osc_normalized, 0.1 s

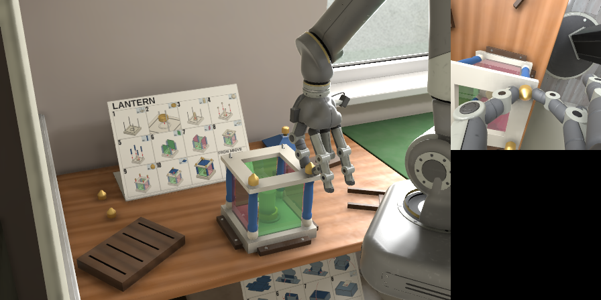R 360 -172 202, 0 0 -100, -85 52 0, 18, tips 0 -22 176, 30 98 175, 0 19 177, -30 98 175. Base. Camera 23 922 793, 41 -80 -44, -89 -45 -1

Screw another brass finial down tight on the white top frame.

[0.000, 0.000, 0.002, 0.000, 0.000, 0.046, 0.94, 0.000, -0.035, 0.009, 0.000, 0.000, 0.000, 0.000, 0.047, 0.016, 0.000, 0.000, 0.000, 0.000, 0.000, 0.000]
